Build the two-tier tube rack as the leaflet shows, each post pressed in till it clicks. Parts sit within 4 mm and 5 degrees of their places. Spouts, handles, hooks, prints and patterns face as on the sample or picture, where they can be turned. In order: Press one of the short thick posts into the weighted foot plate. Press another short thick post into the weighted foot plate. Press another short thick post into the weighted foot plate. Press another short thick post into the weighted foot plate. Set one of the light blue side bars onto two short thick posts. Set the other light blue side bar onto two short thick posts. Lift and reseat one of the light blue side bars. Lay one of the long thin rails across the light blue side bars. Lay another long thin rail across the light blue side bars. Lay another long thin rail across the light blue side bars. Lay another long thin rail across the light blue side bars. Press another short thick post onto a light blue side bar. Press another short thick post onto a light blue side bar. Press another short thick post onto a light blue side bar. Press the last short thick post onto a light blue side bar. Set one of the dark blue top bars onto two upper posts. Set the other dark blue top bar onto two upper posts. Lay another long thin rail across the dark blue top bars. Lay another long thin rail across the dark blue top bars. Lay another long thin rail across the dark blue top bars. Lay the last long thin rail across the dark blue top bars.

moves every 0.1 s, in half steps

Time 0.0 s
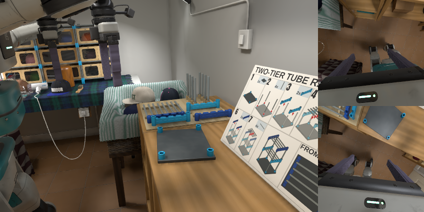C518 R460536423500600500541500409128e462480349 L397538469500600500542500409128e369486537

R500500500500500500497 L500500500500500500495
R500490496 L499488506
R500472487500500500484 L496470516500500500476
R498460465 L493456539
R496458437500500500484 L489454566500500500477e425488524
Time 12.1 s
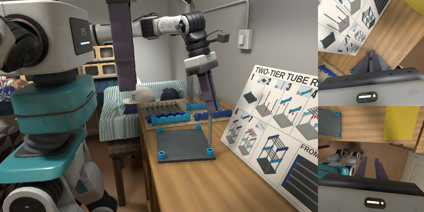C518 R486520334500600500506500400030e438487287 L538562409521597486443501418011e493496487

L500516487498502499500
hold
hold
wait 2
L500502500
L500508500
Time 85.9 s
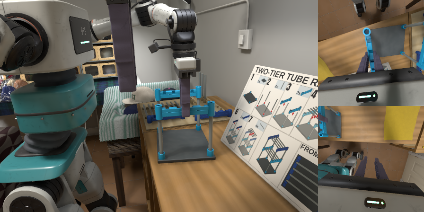C518 R486521334500600500506500400030e438487287 L516562408500600500498500600017e491483478

L500492500
L500494500
hold
hold
hold
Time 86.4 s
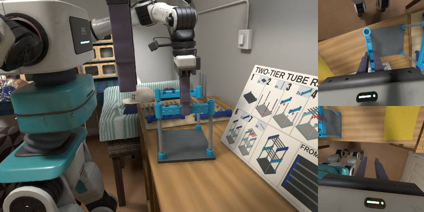C518 R486521334500600500506500400030e438487287 L516561408500600500498500600017e491482478

L500486500
L500468500
L500452500
L500440500
L500428500
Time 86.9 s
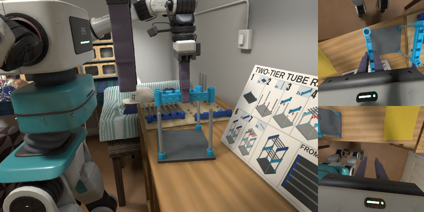C518 R486521334500600500506500400030e438487287 L516551408500600500498500600017e489478478

L498424499
L498438499
L500462500
L502500501
L500534500
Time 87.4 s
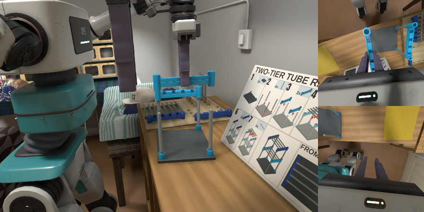C518 R486521334500600500506500400030e438487287 L516540408500600500498500600017e488472477

L500562500
L500572500
L500562500
L500544500
L500522500
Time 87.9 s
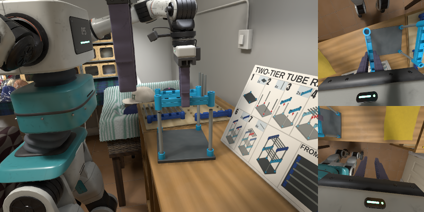C518 R486521334500600500506500400030e438487287 L516555408500600500498500600017e490479478

L500508500
hold
hold
L500504500
L502508501
L502510501
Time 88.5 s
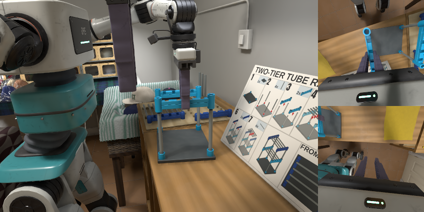C518 R486521334500600500506500400030e438487287 L516556408500600500498500600017e490480478

L500508500
L500506500
L500506500
L500506500
L500506500
